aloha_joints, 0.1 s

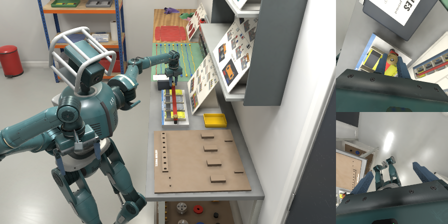R joints 150 58 -111 100 -53 115 -118, 349 -306 402, 0 0 -100, -30 -95 0, 110. L joints 95 127 -94 55 -92 88 78, -44 780 83, -1 1 -100, 51 86 0, 27. Torso joints 393. Base. Camera 998 -727 1094, -48 67 -56, 81 59 1
[1.653, 2.216, -1.647, 0.966, -1.612, 1.530, 1.356, 0.25, 2.619, 1.006, -1.931, 1.738, -0.930, 2.008, -2.064, 1.00, 0.393, 0.000, 0.000, 0.000]

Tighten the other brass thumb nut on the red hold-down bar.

[1.643, 2.209, -1.653, 0.958, -1.608, 1.520, 0.875, 0.00, 2.619, 1.004, -1.930, 1.738, -0.928, 2.008, -2.062, 1.00, 0.393, 0.000, 0.000, 0.000]
